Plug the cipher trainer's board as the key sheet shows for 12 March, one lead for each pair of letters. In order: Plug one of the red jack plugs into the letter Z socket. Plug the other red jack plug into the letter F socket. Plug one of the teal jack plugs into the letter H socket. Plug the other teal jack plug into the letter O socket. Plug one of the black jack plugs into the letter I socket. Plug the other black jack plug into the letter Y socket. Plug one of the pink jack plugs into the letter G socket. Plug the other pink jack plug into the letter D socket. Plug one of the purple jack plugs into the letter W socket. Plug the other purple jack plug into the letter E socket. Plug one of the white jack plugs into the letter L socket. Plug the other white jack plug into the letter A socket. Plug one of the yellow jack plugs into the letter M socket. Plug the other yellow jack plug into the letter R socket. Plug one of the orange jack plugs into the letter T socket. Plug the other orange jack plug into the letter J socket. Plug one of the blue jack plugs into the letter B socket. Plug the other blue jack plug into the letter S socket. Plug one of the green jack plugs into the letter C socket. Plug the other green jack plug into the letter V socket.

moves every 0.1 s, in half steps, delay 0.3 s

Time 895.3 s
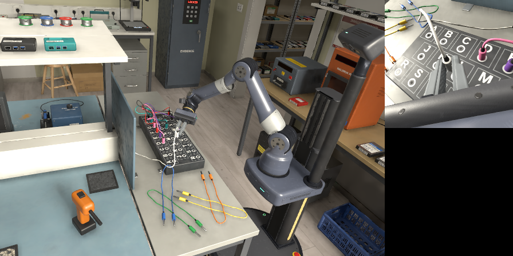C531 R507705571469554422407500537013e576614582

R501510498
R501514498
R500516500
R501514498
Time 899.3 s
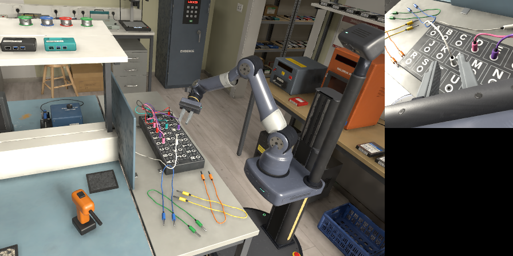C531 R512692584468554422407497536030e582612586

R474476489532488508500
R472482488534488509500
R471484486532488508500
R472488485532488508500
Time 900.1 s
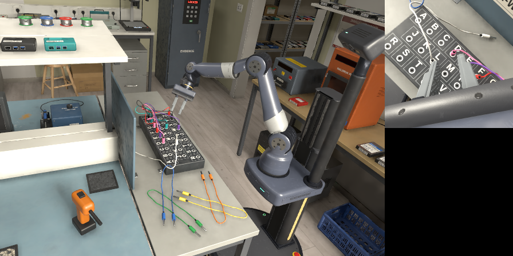C531 R502680581471580447404474513030e587603571

R468496483532486508500
R467496484531486510500
R467498484531486510500
R467498484531486510500
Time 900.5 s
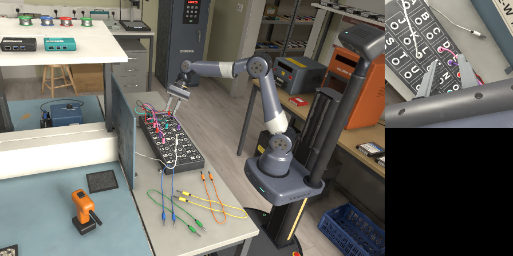C531 R494678577471590467406467493030e586601565

R466498483531486510500
R466498483531484510500
R466498483530484512500
R465498481530484512500
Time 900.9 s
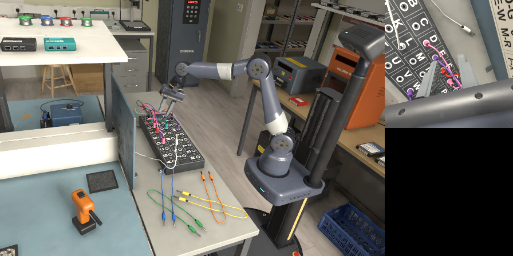C531 R486678574467593486410465475030e585601560

R465498481530484512500
R464500482530482512500
R464506482529480511500
R464512482529480511500
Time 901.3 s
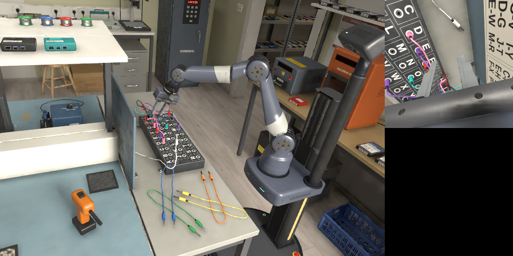C531 R480678571462592502416466458030e583602555

R462518481530480509500
R463530480529480506500
R463544480527478505500
R465562481525478501500
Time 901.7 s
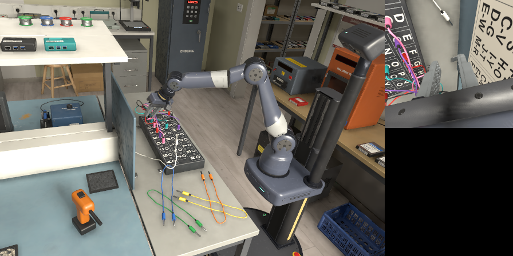C531 R470680567453587517427473437030e579604551

R468578483523480498500
R473592486519484496500
R480598490514488492500
R488596493508490491500
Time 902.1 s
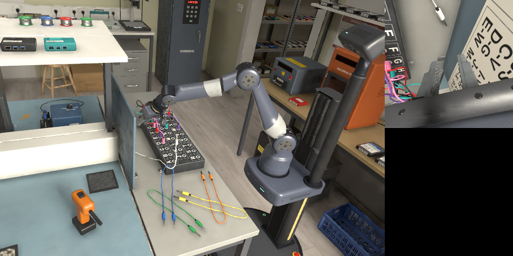C531 R462691562448582526439486422030e572609547

R495584497504494490500
R498568499503498492500
R500550500501500494500
R502528501
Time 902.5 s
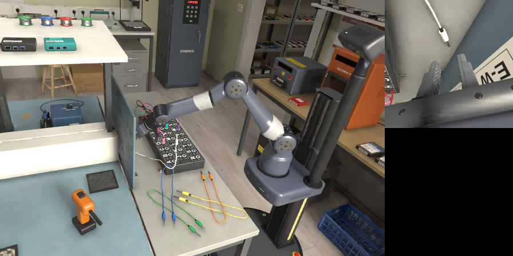C531 R458712560451582529446497416030e561619545

hold
R502500501
R502498501
hold
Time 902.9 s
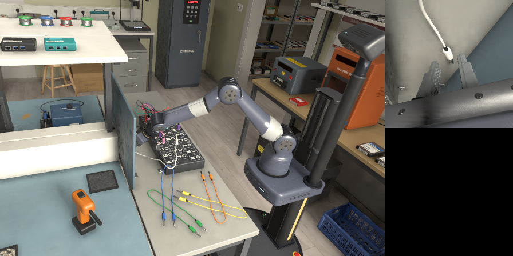C531 R457722560454584529446500416030e555626544

hold
hold
hold
R503498502
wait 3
R490512508500498500500
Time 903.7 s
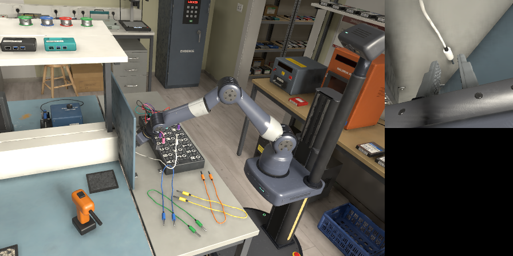C531 R457722560454584529446500416030e555626544

R482528514
R478536517
R480532513
R485524509
R492516505
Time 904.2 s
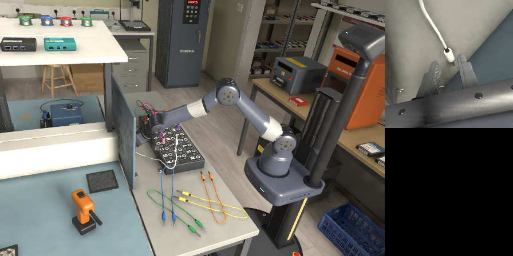C531 R456725562454584529447500415030e553629545

R499508502
hold
R502500501
R502500501500500500471
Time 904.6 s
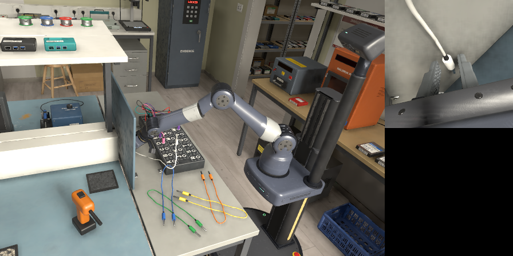C531 R452731564454584529447500415030e550634546

hold
hold
hold
hold
hold
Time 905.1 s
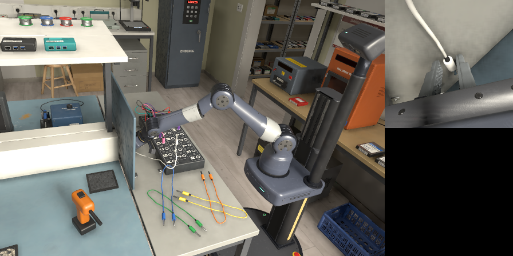C531 R452731564454584529447500415025e550635547

R500496500
R502480501499500502500
R503460502500500504500
R508436503497500508500
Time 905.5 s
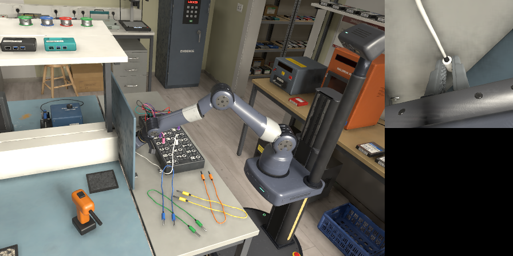C531 R452731564454584529447500415013e550635546

R513420501496502510500
R521404504495504508500
R528398504490506508500
R541400506486510508500
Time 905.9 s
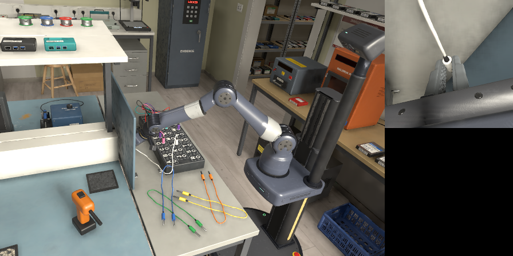C531 R452724564451583528447498415013e553630547

R551408508483512508500
R564412511480514506500
R574422513476516504500
R580436512472520504500
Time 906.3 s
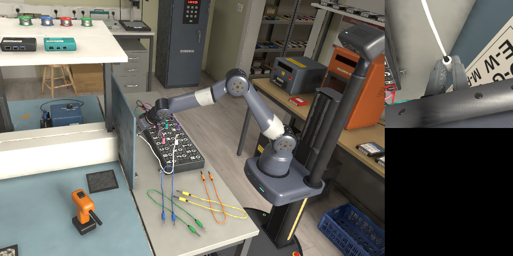C531 R458703565447581525443488419013e564616548

R584446512469520504500
R584458512468520502500
R581468510468522502500
R575476509468522502500
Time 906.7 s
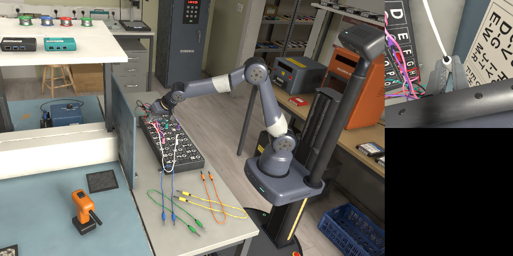C531 R473686567446582518435472430013e582602550

R571482507469522500500
R568488505469520500500
R564492502468520502500
R558494501468522502500
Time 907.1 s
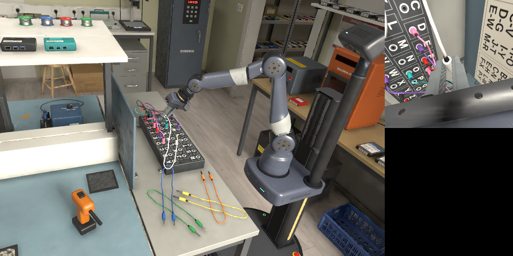C531 R491679569445583507426455450013e599594552

R553498498469522500500
R548500495469520500500
R545502492468520502500
R539502491468520502500
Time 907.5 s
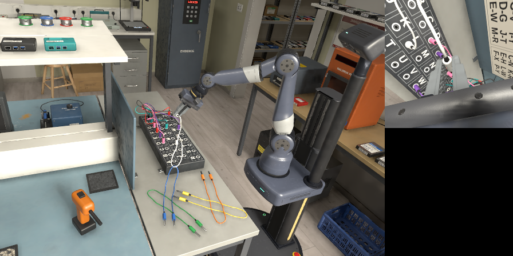C531 R505676569444583496421445474013e611591551

R533500488468520502500
R528500485467520503500
R523502482467518503500
R516502477467518503500
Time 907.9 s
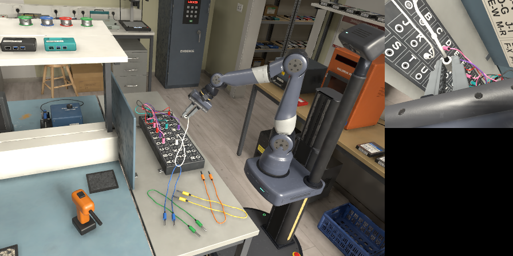C531 R514677567441580486419441501013e619590550

R511502474466516502500
R505502470466516502500
R498504468467514500500
R493508465465514499500
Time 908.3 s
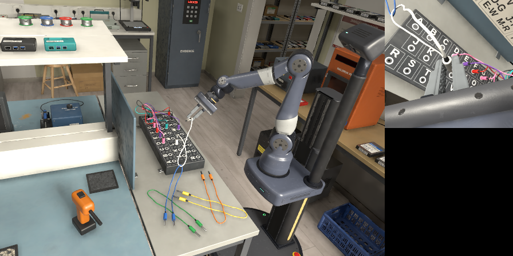C531 R519677563436573476423442527013e623589549

R487510461465512499500
R481514458463512498500
R478518456464512497500
R473524453464512494500
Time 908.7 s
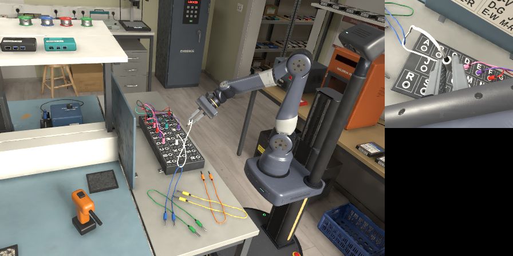C531 R519678556432565466428451550013e622589550

R470532450465510492500
R469548452467510489500
R469564455469510485500
R476572464475508484500
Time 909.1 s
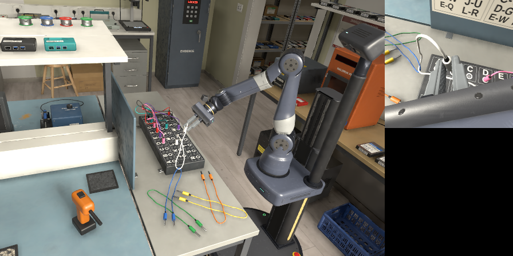C531 R514682546429556456433468567013e613590552

R484572476482506484500
R493560489490502486500
R498542496496500491500
R500522500499500494500
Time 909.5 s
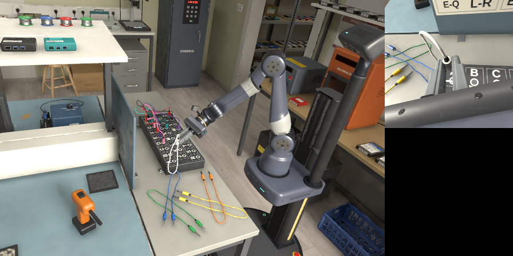C531 R508693538431552450436489576013e596596555

hold
hold
R502498501
hold
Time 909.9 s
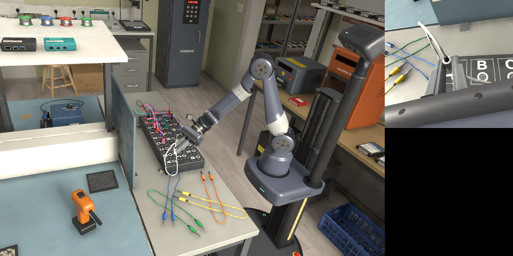C531 R506705535435554447437500578013e586600556

R500504500
R500508500
R501510498
R501510498
R500510500
